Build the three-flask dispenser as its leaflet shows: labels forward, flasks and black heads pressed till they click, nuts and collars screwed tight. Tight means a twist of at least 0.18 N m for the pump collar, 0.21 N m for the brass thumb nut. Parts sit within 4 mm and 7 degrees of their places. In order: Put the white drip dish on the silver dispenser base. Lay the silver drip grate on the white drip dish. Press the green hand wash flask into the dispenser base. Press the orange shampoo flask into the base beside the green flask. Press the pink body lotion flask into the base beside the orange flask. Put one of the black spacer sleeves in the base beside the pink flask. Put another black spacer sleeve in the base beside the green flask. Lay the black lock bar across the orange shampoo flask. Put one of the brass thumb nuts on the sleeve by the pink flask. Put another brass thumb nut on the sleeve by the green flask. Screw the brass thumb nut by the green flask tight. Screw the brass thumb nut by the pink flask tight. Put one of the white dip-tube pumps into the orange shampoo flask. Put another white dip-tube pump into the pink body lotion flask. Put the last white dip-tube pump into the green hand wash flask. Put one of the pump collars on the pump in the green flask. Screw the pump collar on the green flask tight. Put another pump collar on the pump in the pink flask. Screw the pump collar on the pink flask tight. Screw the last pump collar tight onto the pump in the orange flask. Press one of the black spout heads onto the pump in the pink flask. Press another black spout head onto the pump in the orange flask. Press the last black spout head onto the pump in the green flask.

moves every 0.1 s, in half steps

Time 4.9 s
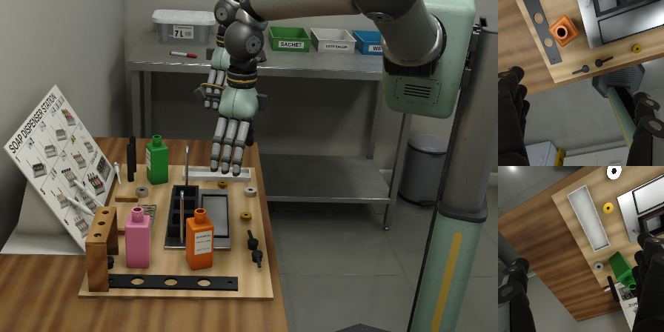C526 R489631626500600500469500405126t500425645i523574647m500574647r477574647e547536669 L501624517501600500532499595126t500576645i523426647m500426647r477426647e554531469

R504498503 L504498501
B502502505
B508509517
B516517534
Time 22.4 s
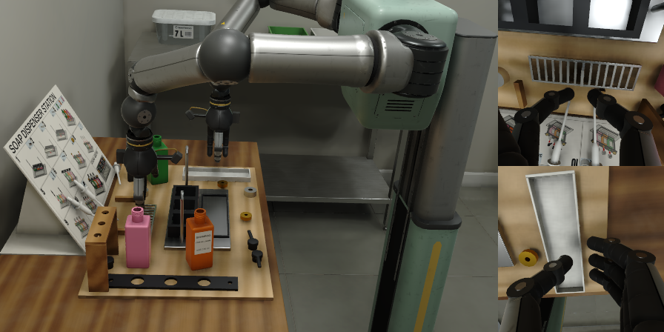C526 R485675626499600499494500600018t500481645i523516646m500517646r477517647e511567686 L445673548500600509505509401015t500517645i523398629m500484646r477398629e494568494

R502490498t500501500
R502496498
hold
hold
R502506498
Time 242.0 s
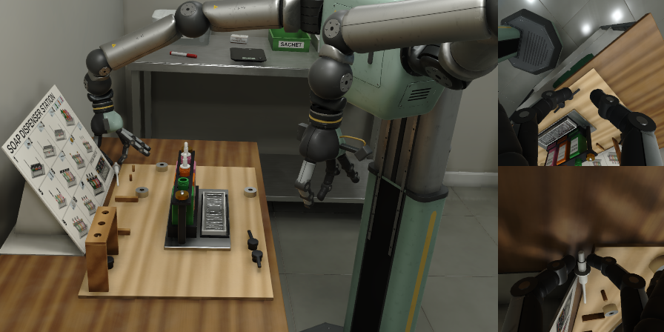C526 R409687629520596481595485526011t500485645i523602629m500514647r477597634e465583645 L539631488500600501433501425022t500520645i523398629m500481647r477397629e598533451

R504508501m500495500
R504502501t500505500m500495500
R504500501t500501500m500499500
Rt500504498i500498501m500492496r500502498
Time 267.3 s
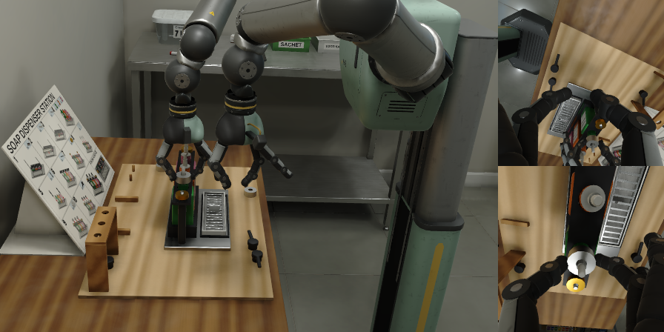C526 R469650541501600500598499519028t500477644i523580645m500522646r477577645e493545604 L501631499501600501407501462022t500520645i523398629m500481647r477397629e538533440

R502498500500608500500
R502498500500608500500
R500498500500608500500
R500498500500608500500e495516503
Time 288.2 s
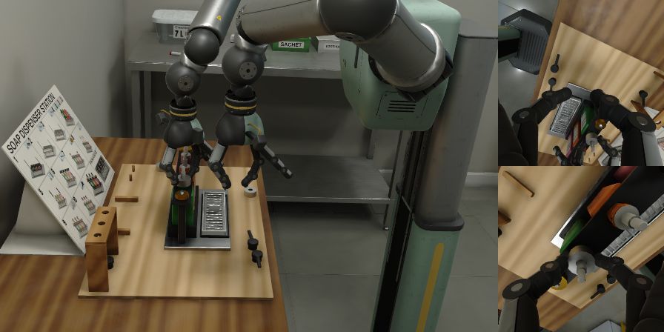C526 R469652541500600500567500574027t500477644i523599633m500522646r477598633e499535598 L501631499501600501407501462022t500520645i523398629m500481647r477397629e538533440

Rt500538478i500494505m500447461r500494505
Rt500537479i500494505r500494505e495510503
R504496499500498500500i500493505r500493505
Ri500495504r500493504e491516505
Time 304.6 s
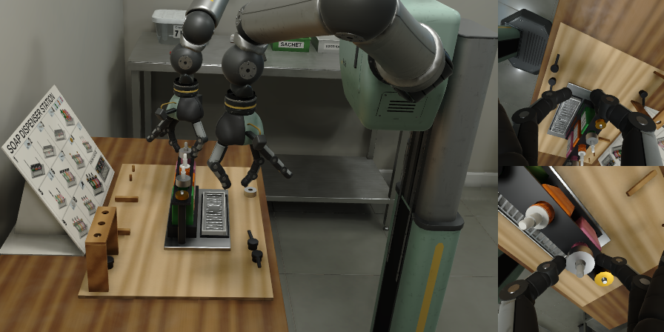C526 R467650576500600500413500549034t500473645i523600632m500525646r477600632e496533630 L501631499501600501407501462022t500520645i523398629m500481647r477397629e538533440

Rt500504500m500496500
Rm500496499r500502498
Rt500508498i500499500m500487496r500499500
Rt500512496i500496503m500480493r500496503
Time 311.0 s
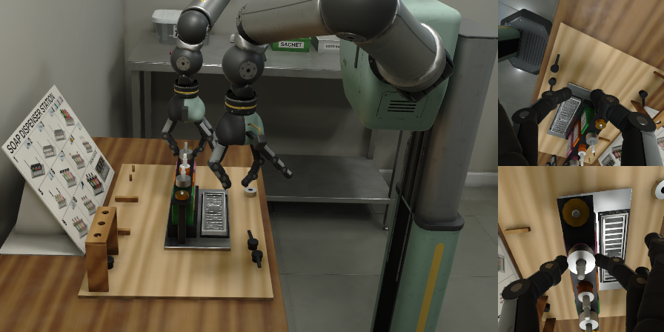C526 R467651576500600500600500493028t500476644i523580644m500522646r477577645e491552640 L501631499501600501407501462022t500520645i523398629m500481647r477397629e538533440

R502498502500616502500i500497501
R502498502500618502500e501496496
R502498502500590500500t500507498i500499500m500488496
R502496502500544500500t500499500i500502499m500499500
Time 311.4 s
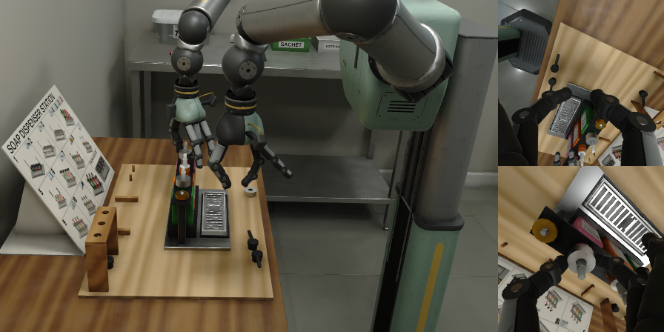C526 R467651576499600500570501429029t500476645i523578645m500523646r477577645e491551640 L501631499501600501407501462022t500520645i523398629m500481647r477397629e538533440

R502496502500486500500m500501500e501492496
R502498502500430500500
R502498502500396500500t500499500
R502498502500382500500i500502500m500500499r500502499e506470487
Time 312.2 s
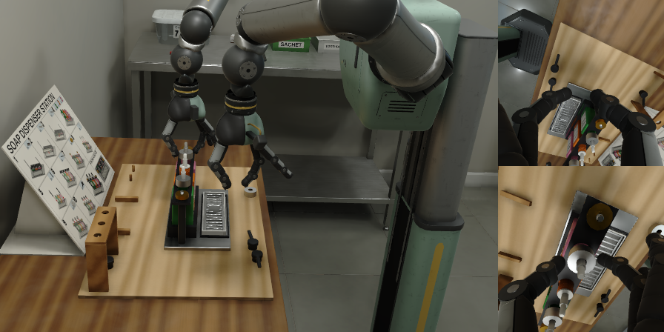C526 R466650576499600500581500559039t500471645i523582643m500528647r477582643e493542636 L501631499501600501407501462022t500520645i523398629m500481647r477397629e538533440

R502498502500384500500i500513492r500514492
R502498500500384500500t500499500i500515490r500513491
R504498501498384500500i500511491r500511493e509472479
R504498503498384500500i500508494r500508494e506484487
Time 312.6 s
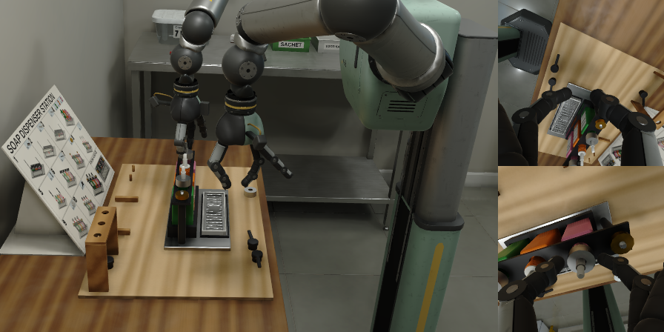C526 R467650576500600500507500600040t500470645i523599632m500528647r477598633e495536632 L501631499501600501407501462022t500520645i523398629m500481647r477397629e538533440

R502500502500384500500i500505496r500506495e501494492
R502502502500382500500e496506497
R502500502500384500500t500503500m500496500r500504496
R503502505500384500500t500505500m500495500
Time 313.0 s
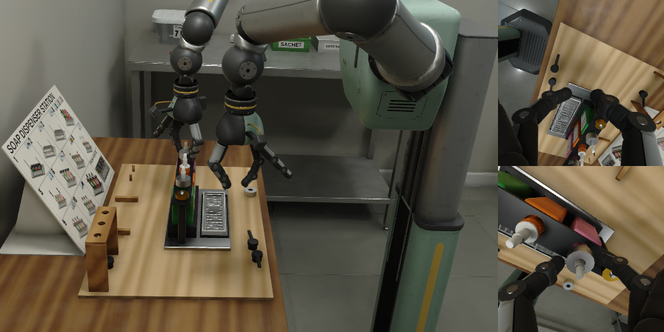C526 R467651576500600500428500569037t500472645i523603629m500526647r477598633e495534631 L501631499501600501407501462022t500520645i523398629m500481647r477397629e538533440

R504500503500410500500m500495500
R502498500500458500500t500500501m500499500
R502498502t500504499i500499501m500493498r500504496
Rt500510497i500496503m500484495r500501499
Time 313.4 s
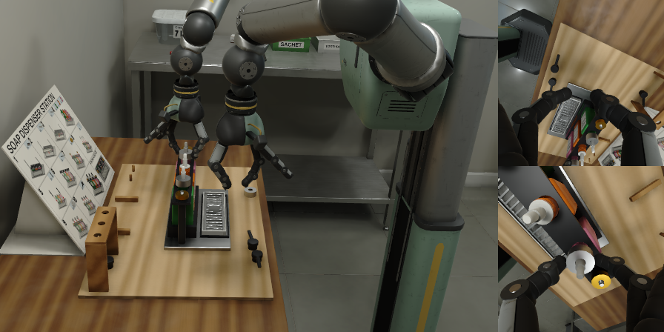C526 R467651576500600500411500545031t500474645i523602630m500523646r477598633e496532629 L501631499501600501407501462022t500520645i523398629m500481647r477397629e538533440

Rt500516495i500493506m500477491r500498502
R502498502498526502500i500494505r500496503e494516511
R502498500498570502500t500517495i500494505m500477491r500495503e486540530
R502498502500602500500i500494505r500495503
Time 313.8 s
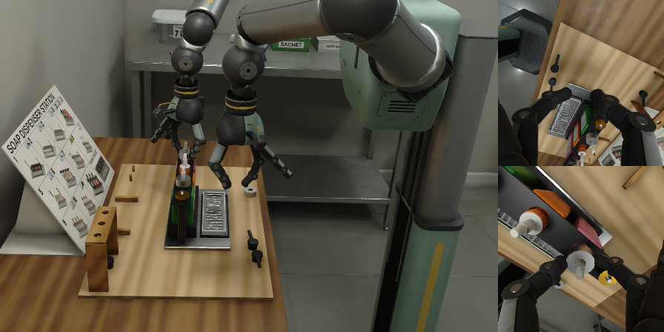C526 R467651576499600500431500573028t500476645i523595636m500521646r477592638e495536632 L501631499501600501407501462022t500520645i523398629m500481647r477397629e538533440

R502498502500612500500t500516495i500494504r500493504
R502498500500612500500r500493504
R502498500500614500500i500496502r500493504
R502498502500614500500i500495503r500493504
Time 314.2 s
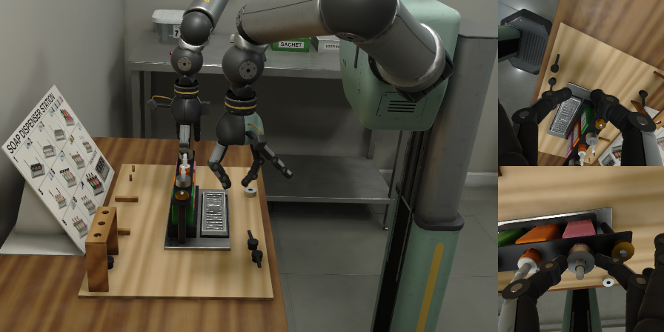C526 R467651576500600500508500600028t500476645i523588640m500522646r477584642e493543637 L501631499501600501407501462022t500520645i523398629m500481647r477397629e538533440

R502500502500614500500i500494503r500494503
R502500502500614500500
R500498502500612500500i500496502r500497501e495518503
R500498502500612500500i500495502r500498501e498510502
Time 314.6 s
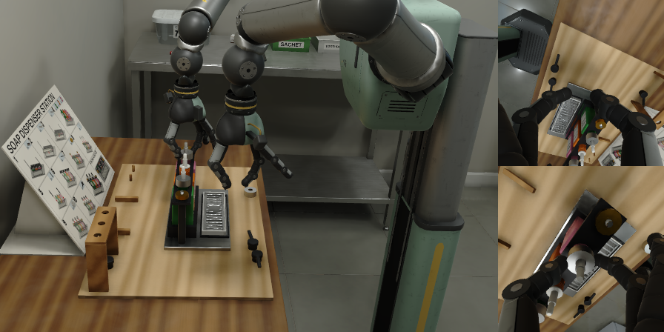C526 R467651576500600500580500560028t500476645i523582643m500522646r477579645e492548639 L501631499501600501407501462022t500520645i523398629m500481647r477397629e538533440

R502498500500614500500
R502500502500616500500
R500500502500616502500e496518499
R500498502500614502500e500496498
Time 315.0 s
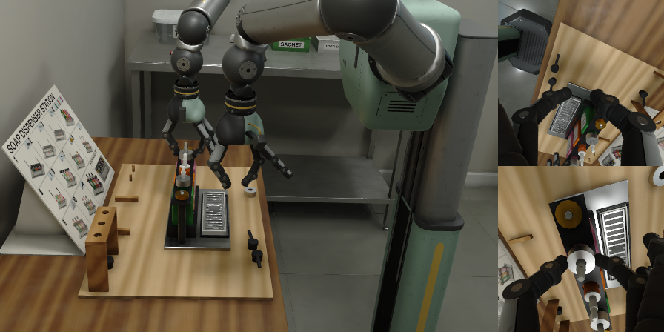C526 R467651576499600500598501478028t500476645i523579645m500522646r477578645e491552641 L501631499501600501407501462022t500520645i523398629m500481647r477397629e538533440

R502498502500614500500t500514495i500499501m500477491e501492494
R502498502500588500500t500507498i500499500m500488497
R500496502500544500500t500501500i500500499m500499500
R502496502500486500500t500499500i500501500m500501500
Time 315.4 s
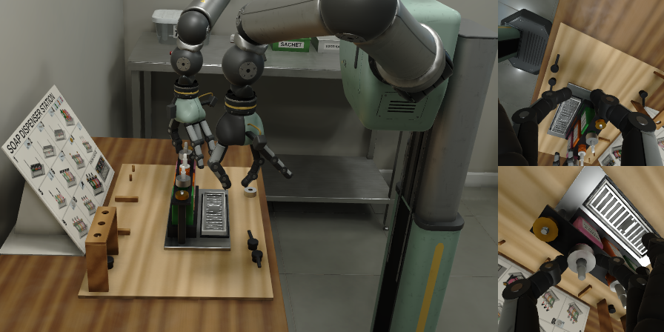C526 R467651576500600500576500435031t500476645i523578644m500524647r477578645e491552640 L501631499501600501407501462022t500520645i523398629m500481647r477397629e538533440

R502498502500430500500i500501500
R502498502500398500500t500499500e504476488
R502498502500386500500t500498500m500500499
R504496501500388500500t500495500i500501499m500503499r500502499
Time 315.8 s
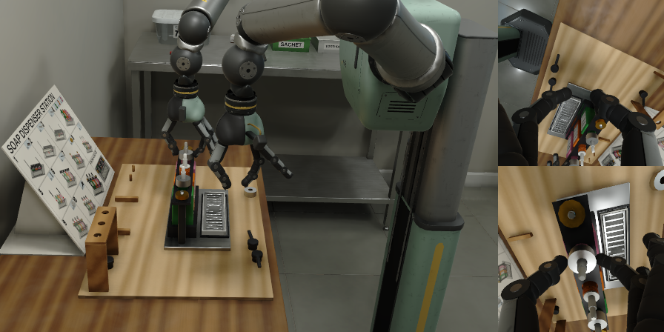C526 R467651576500600500600500504034t500474645i523579645m500525647r477578645e492548639 L501631499501600501407501462022t500520645i523398629m500481647r477397629e538533440

R504496503500386500500i500512493m500504500r500513493e506470487
R502498502500386500500i500517490r500516490
R502498502500386500500i500516490m500501500r500516490
R502498502498386500500i500510493r500512491
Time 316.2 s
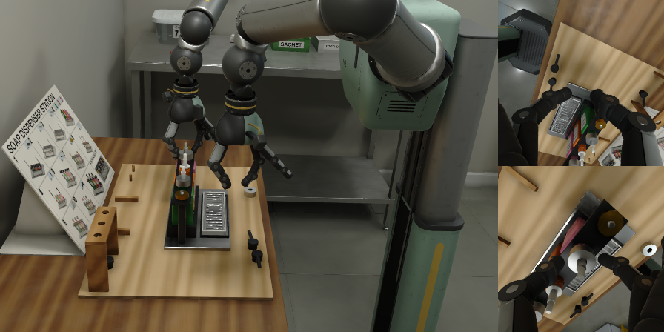C526 R466650576500600500563500578041t500470645i523595635m500529647r477595635e493542636 L501631499501600501407501462022t500520645i523398629m500481647r477397629e538533440

R504498503498388500500i500508494r500509493e508472483
R504498503500386500500e506480485
R502500502500388502500i500504497e501494492
R502500502500386500500r500502499e498502498
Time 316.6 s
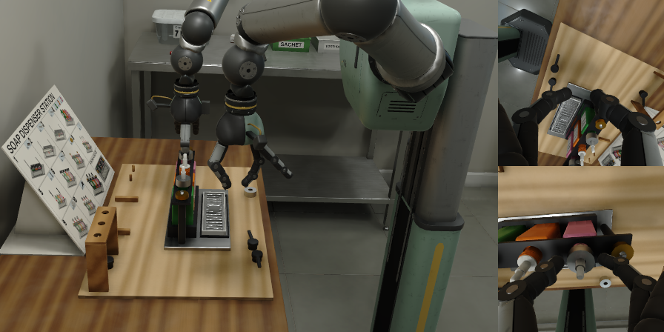C526 R467651576499600500482500598041t500470645i523602630m500528646r477601630e494537633 L501631499501600501407501462022t500520645i523398629m500481647r477397629e538533440

R502500502500388500500e499502496
R502502502500388500500t500504500m500497500
R502500502500388500500t500505500m500495500
R504498503500414500500t500505500
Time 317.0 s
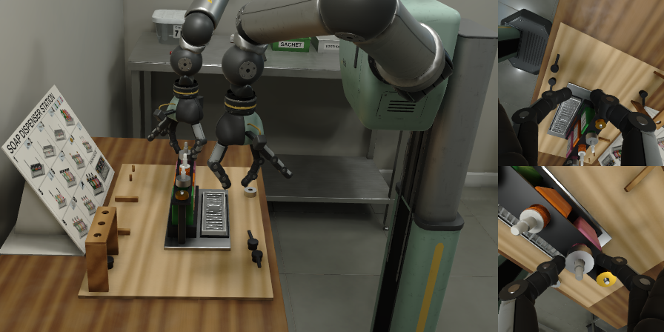C526 R466651576499600500416499554035t500473645i523602629m500525646r477602629e495535631 L501631499501600501407501462022t500520645i523398629m500481647r477397629e538533440

R504498503500458500500t500505500m500496500
Rt500503499m500496499r500499501
Rt500509497i500497502m500487496r500496503
Rt500514495i500494505m500479492r500494505
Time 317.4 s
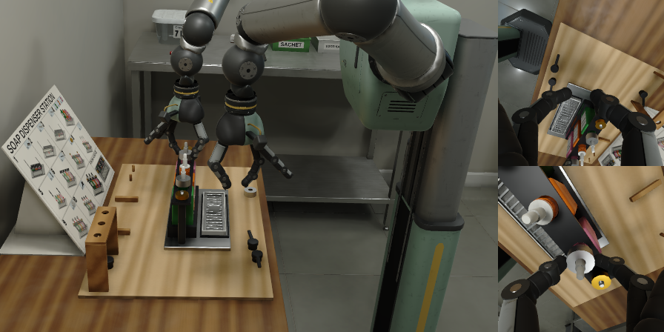C526 R467651576500600500411500545030t500475645i523600631m500522646r477600632e495534630 L501631499501600501407501462022t500520645i523398629m500481647r477397629e538533440

R502500502498526500500t500515495i500494505m500478492r500494505
R502500502500570500500t500517495i500494505m500478492r500494505
R502498502500602500500i500494505r500494505
R502500502500612502500i500493505r500493505
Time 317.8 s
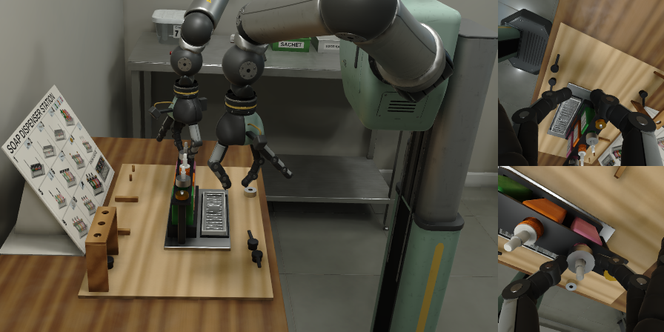C526 R467651576500600500447500585028t500476645i523593637m500522646r477593637e494538633 L501631499501600501407501462022t500520645i523398629m500481647r477397629e538533440

R502500502500612502500i500494504e492526513
R502500502500616500500
R502500502500614500500i500496502r500497502
R502500502500612500500i500496502m500477491r500497502
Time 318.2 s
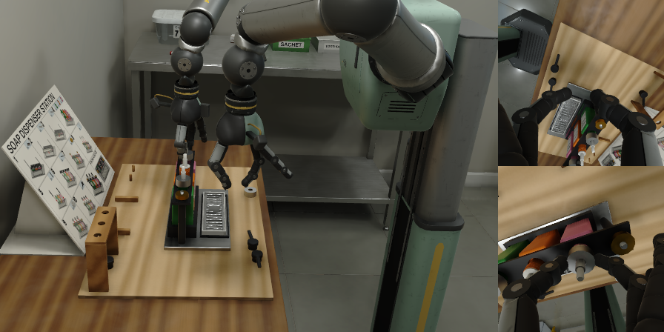C526 R467651576499600500530500595028t500476645i523587641m500522646r477588641e493544637 L501631499501600501407501462022t500520645i523398629m500481647r477397629e538533440

R502500502500612500500i500496502
R502500502500614500500i500495503e495522509
R502500502500612500500
R502500502500612500500
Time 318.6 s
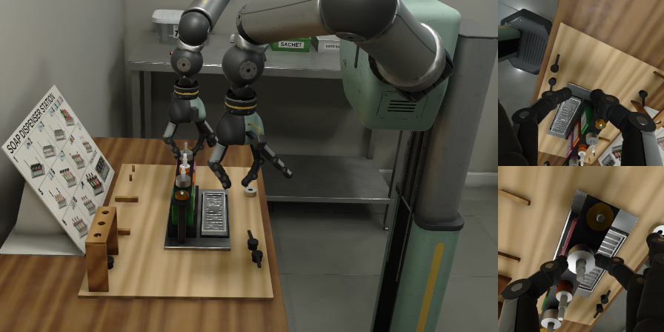C526 R467651576500600500591500541028t500476645i523582644m500522646r477586642e491549639 L501631499501600501407501462022t500520645i523398629m500481647r477397629e538533440

R502500502500612500500
R500500502500614500500e498506498
R500500502500614500500
R502498502500614502500e499506496
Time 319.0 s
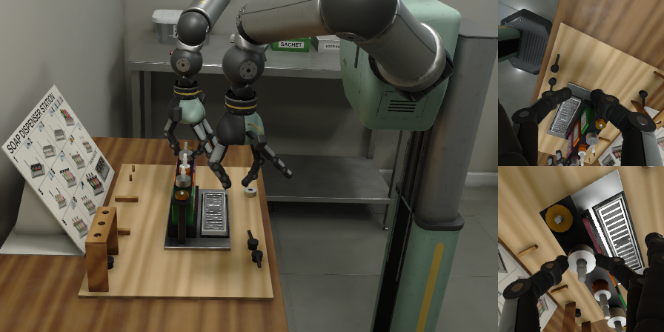C526 R467651576500600500591500458028t500477645i523581644m500523646r477586642e491552640 L501631499501600501407501462022t500520645i523398629m500481647r477397629e538533440

R502498502500588500500t500507498m500488497e501492494
R502498502500542500500t500499500m500499500
R502496500500486500500m500500499
R502498502500430500500t500499500m500500499
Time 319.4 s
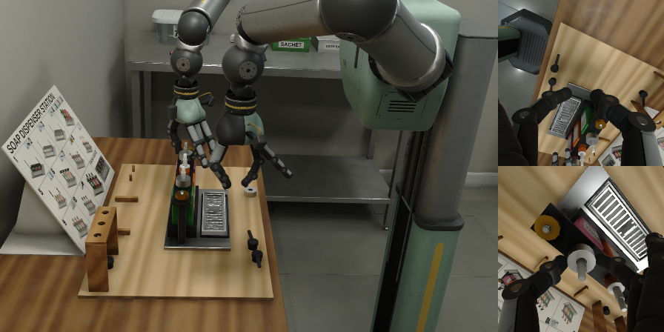C526 R467651576500600500583500444032t500475645i523581644m500525646r477586642e491551640 L501631499501600501407501462022t500520645i523398629m500481647r477397629e538533440

R502498502500396500500t500499500e504474488
R502498500500386500500m500499500
R504496501500388500500t500496500m500503500
R502496502498386500500e508470487
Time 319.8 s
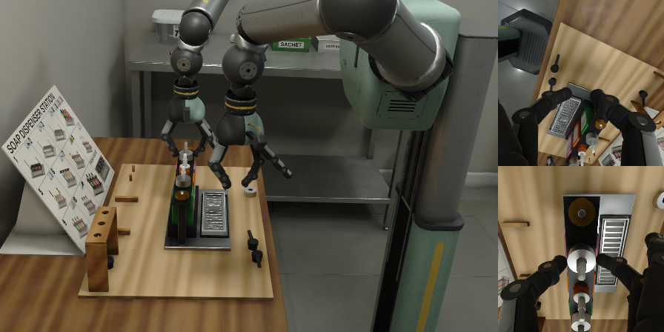C526 R467651576500600500597500525036t500473645i523581644m500527646r477586642e492545637 L501631499501600501407501462022t500520645i523398629m500481647r477397629e538533440

R501498504498386500500i500501499r500501499
R504498503500386500500t500498500i500511493r500508494
R504498503500386500500i500513492r500509493
R502498502500386502500t500499500i500513491r500511492
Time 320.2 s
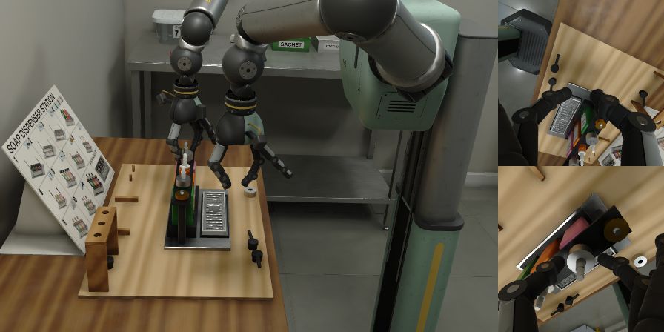C526 R467651576500600500545500589040t500471645i523591638m500528646r477593637e494539634 L501631499501600501407501462022t500520645i523398629m500481647r477397629e538533440

R502500502500386500500t500499500i500512491m500500501r500510492e501494492
R502498502500386500500i500509493
R502500502498386500500i500506495r500504496e498502498
R502500502498386500500r500502498e497508504
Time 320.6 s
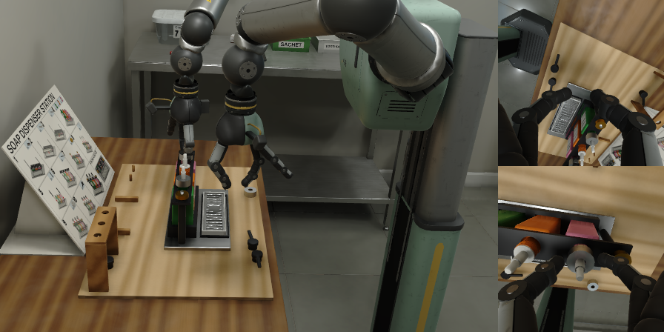C526 R466651576500600500463500593041t500470645i523601630m500528647r477601630e494537633 L501631499501600501407501462022t500520645i523398629m500481647r477397629e538533440

R504502503500388500500r500502499e498506500
R504502503500386500500i500501499
R502500500500414500500
R502498500500456500500
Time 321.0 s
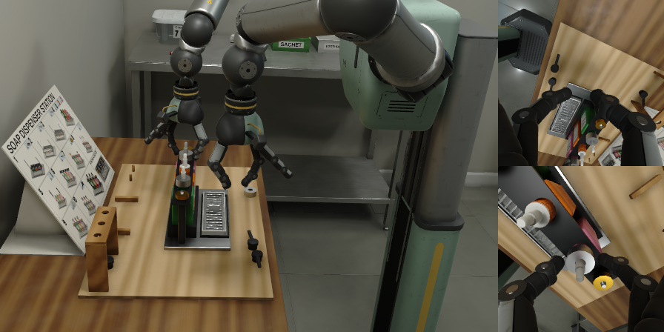C526 R467652576500600500411500546041t500470645i523602629m500528647r477603629e495536632 L501631499501600501407501462022t500520645i523398629m500481647r477397629e538533440

hold
hold
hold
Rt500504500m500496500
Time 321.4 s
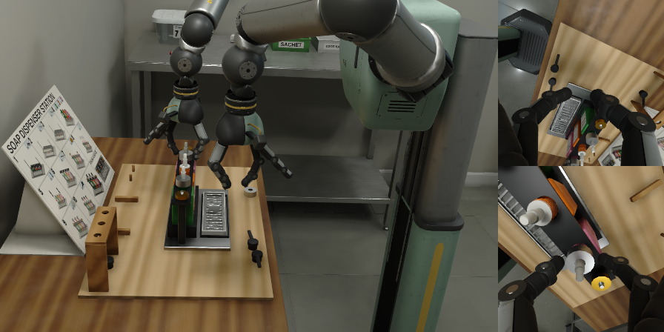C526 R467651576500600500411500545040t500470645i523602629m500528647r477603629e495536631 L501631499501600501407501462022t500520645i523398629m500481647r477397629e538533440

Rt500507500m500494500
Rt500507500m500494500
Rt500501500m500494500
Rt500502499m500497499
Rt500517494i500497503m500475490r500498502
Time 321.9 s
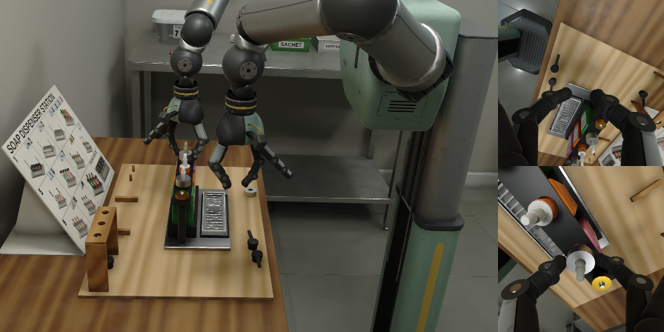C526 R467651576500600500411500545032t500473645i523602629m500523647r477603629e495536631 L501631499501600501407501462022t500520645i523398629m500481647r477397629e538533440

Rt500532486i500494505m500457475r500495504
Rt500540477i500494505m500447461r500493506
Ri500494505r500494505
Rt500539478i500494505r500494505
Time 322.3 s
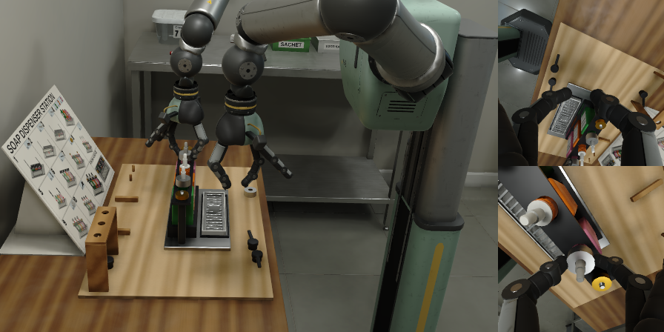C526 R467652576500600500411500545027t500476644i523597634m500521646r477597634e495536631 L501631499501600501407501462022t500520645i523398629m500481647r477397629e538533440

Ri500493505r500494505
R501496504i500493505r500494504
R501496504500514500500
R501496504500540500500i500496503r500497502
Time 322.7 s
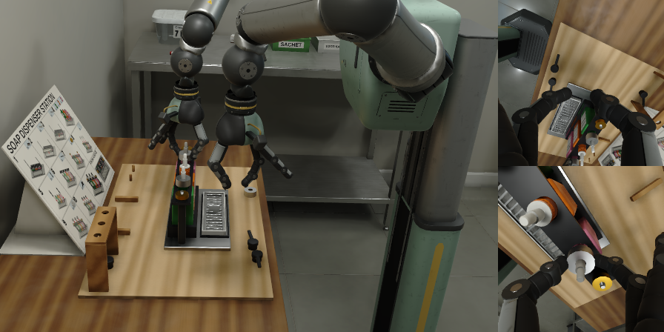C526 R467652576500600500413500548027t500477644i523589640m500521646r477589639e495536631 L501631499501600501407501462022t500520645i523398629m500481647r477397629e538533440

R501496504500558500500i500498501r500495503
R501498504500564500500
R502498502500566500500i500501499
R502496502500566500500
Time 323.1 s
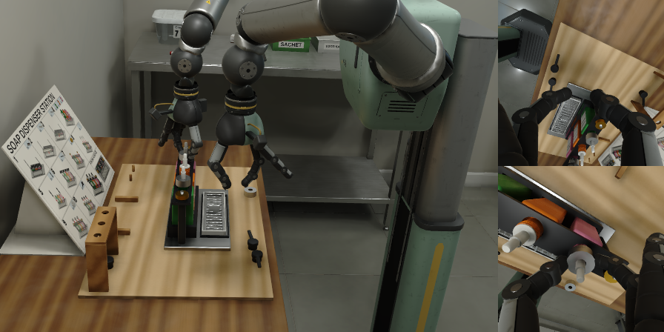C526 R467652576500600500444499583027t500477644i523584643m500521646r477585642e493540634 L501631499501600501407501462022t500520645i523398629m500481647r477397629e538533440

R502496502498564502500r500498501
R502498502498566502500
R502496502500564500500
R502496502500566500500r500498501
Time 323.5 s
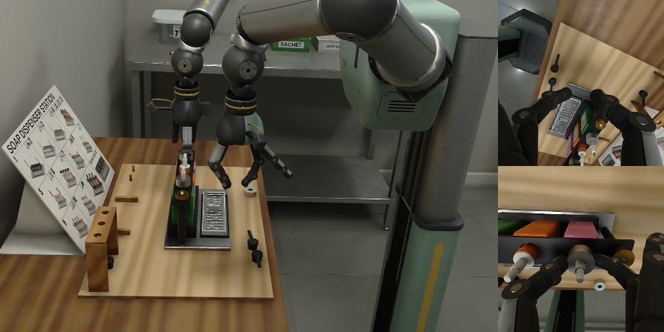C526 R467652576499600500489500599027t500477644i523584643m500521646r477584643e492543636 L501631499501600501407501462022t500520645i523398629m500481647r477397629e538533440

R502498502500564500500e497512506
R502498502498564500500
R502496502500566500500
R502496502500564500500
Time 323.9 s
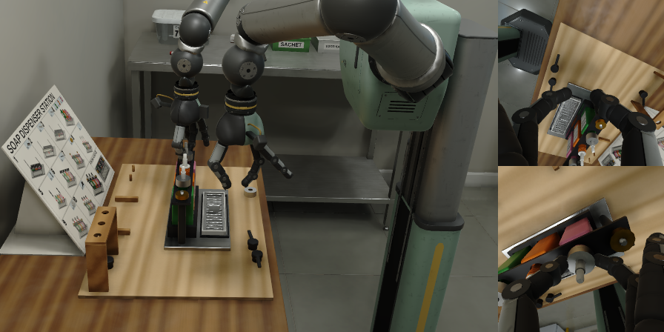C526 R467652576500600500537500593027t500477644i523584643m500521646r477582644e492547638 L501631499501600501407501462022t500520645i523398629m500481647r477397629e538533440

R502498502500564500500
R502496502498564500500
R502496502500566502500
R502496502500566502500e498510502
